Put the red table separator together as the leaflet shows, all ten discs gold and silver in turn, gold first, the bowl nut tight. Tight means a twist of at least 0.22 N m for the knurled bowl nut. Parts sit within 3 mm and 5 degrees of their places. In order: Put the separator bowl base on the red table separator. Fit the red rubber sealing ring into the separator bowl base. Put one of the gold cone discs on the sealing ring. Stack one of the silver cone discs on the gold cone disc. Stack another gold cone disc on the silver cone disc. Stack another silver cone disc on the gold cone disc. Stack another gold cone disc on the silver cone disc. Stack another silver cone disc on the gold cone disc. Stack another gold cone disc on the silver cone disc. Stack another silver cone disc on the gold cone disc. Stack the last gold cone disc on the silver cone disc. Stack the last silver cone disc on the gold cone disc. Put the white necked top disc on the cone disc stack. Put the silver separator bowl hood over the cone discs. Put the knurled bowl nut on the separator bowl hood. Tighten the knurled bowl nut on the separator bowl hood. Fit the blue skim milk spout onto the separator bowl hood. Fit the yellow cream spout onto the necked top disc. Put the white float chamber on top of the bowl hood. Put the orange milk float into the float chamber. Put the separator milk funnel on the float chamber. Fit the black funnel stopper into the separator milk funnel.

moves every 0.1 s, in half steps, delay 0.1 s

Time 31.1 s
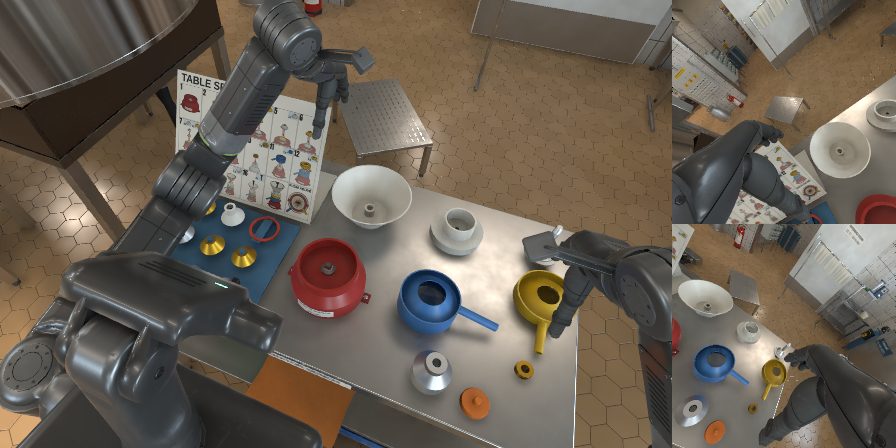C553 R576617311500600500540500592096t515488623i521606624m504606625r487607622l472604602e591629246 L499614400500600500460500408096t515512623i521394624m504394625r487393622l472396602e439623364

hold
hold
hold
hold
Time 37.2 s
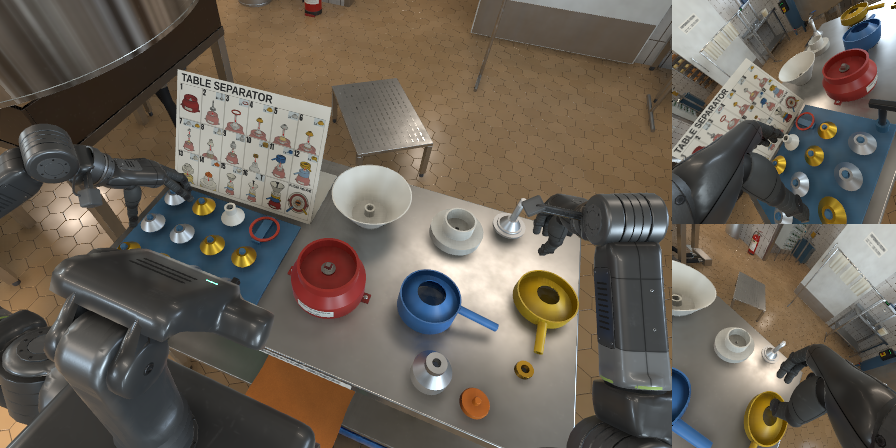C553 R597648353501600501527499596030t515524624i524569625m507569625r490540566l479539559e588639262 L413655378500600500420500440096t515512623i521394624m504394625r487393622l472396602e331632325

R424444428498466501500
R425444430499466503500
R431448434499468503500e503482471
R445458447500474500500
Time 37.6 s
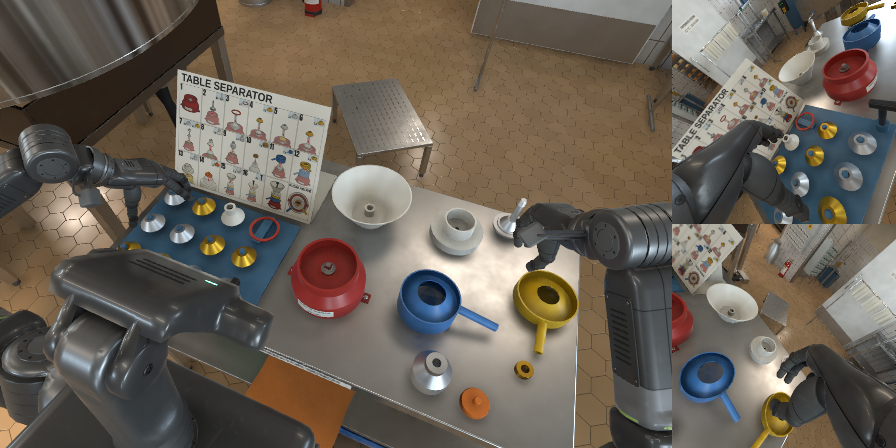C553 R581637338501600501503499600030t515524624i524569625m507569625r490540566l479539559e589636254 L413655378500600500420500440096t515512623i521394624m504394625r487393622l472396602e331632325

R462470462500482500500
R481484480499490503500
R493492494499496503500
hold
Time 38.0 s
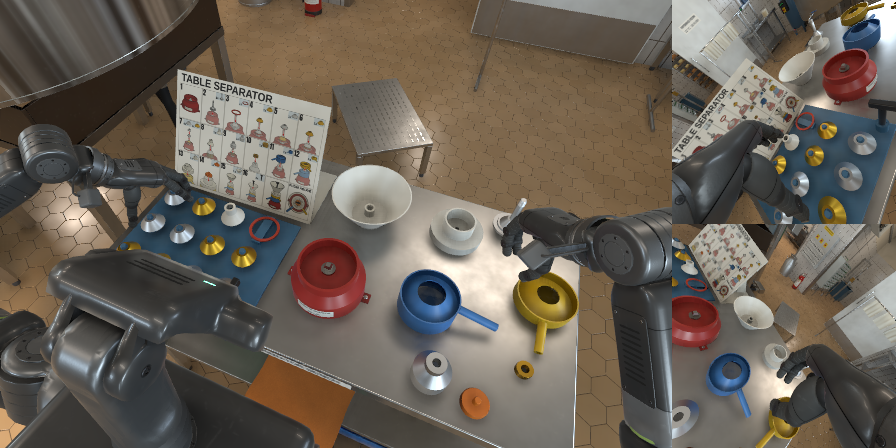C553 R573630330500600501489500599030t515524624i524569625m507569625r490540566l479539559e589634250 L413654378500600500420500440096t515512623i521394624m504394625r487393622l472396602e331632325

R499498498
R499500498 L499500498
R500510500e502518510 L500510500e500508500
R501528502498500501500e503542523 L501526502498500501500e501520502
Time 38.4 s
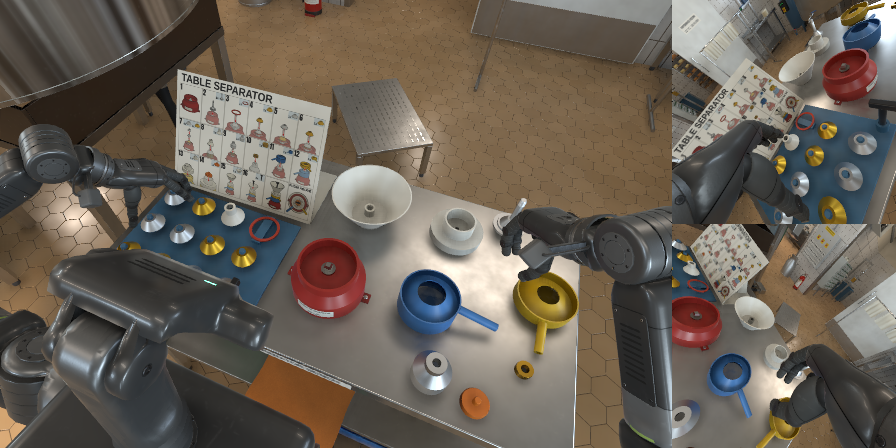C553 R573630330500600500488500599030t515524624i524569625m507569625r490540566l479539559e589634251 L413655378500600500420500440096t515512623i521394624m504394625r487393622l472396602e331632325

R502546504e505562526 L503542501e499526498
R502554506e507568521 L503552501e498518490
R501552502e509566520 L500550500e499518487
R501544497e508562523 L499544498e500520489
